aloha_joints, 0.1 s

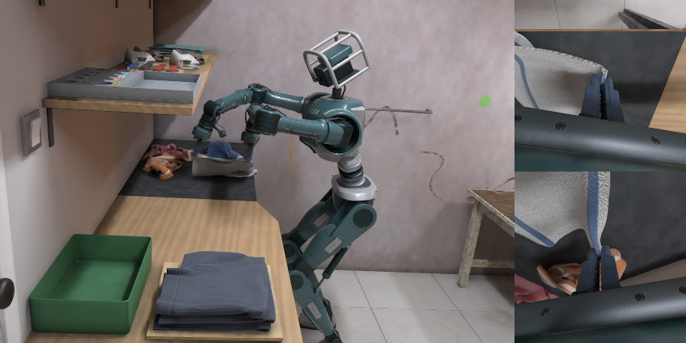R joints 101 6 -106 64 -89 72 -109, 606 -11 923, 31 0 -95, 21 98 6, 5. L joints 101 25 -96 115 93 -84 77, 379 42 925, 10 -1 -100, 22 98 1, 4. Torso joints 326. Base. Camera 444 2022 1516, -5 -95 -31, -100 3 6
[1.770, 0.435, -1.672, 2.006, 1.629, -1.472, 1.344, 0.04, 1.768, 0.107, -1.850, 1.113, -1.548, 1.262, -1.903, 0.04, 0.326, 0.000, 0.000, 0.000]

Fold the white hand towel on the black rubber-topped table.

[1.838, 0.481, -1.607, 2.073, 1.695, -1.536, 1.245, 0.00, 1.852, 0.205, -1.823, 1.281, -1.529, 1.305, -1.724, 0.00, 0.326, 0.000, 0.000, 0.000]
